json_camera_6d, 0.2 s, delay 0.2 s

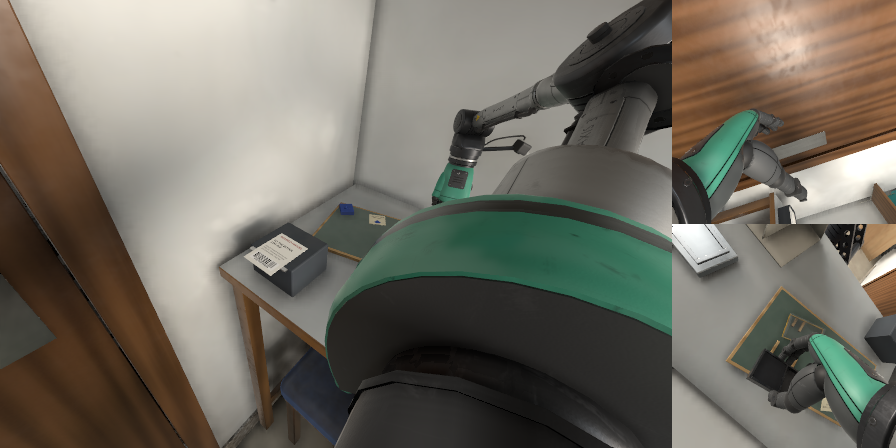R 290 -22 701, 14 52 84, -39 81 -43, 49, tips 15 15 125, 24 79 125, 7 78 125, -10 43 56, -22 41 51. L -394 252 24, 30 -79 53, 95 18 -27, 96, tips 15 12 123, 21 -106 124, 4 -106 125, -13 -107 122, -28 -104 102. Base. Head -60 33. Camera 1352, 8 -81 -58
{"right": {"position": [0.290, -0.022, 0.701], "rotation": [0.910, 0.268, -0.317, -0.390, 0.813, -0.432], "gripper": 0.049, "thumb": [0.015, 0.015, 0.125], "index": [0.024, 0.079, 0.125], "middle": [0.007, 0.078, 0.125], "ring": [-0.010, 0.043, 0.056], "little": [-0.022, 0.041, 0.051]}, "left": {"position": [-0.394, 0.252, 0.024], "rotation": [-0.114, -0.580, -0.807, 0.946, 0.184, -0.266], "gripper": 0.096, "thumb": [0.015, 0.012, 0.123], "index": [0.021, -0.106, 0.124], "middle": [0.004, -0.106, 0.125], "ring": [-0.013, -0.107, 0.122], "little": [-0.028, -0.104, 0.102]}, "base": [0.000, 0.000, 0.000], "head": [-1.048, 0.575]}

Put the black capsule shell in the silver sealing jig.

{"right": {"position": [0.386, 0.029, 0.643], "rotation": [0.864, 0.404, -0.301, -0.502, 0.735, -0.455], "gripper": 0.034, "thumb": [0.017, 0.033, 0.122], "index": [0.023, 0.070, 0.124], "middle": [0.006, 0.068, 0.122], "ring": [-0.010, 0.043, 0.056], "little": [-0.021, 0.041, 0.051]}, "left": {"position": [-0.394, 0.251, 0.024], "rotation": [-0.114, -0.580, -0.806, 0.947, 0.183, -0.266], "gripper": 0.096, "thumb": [0.015, 0.012, 0.123], "index": [0.021, -0.106, 0.124], "middle": [0.004, -0.106, 0.125], "ring": [-0.013, -0.107, 0.122], "little": [-0.028, -0.104, 0.102]}, "base": [0.000, 0.000, 0.000], "head": [-1.045, 0.575]}
